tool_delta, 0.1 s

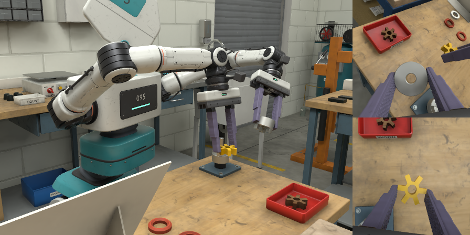R 146 338 956, 13 97 -21, -83 0 -56, 52. L 287 292 1059, -22 75 -62, -90 -40 -17, 57. Base. Camera 473, 0 25 97, 100 -1 0

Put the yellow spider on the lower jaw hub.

R463472481502500493499 L500500500500500500489 B500500500
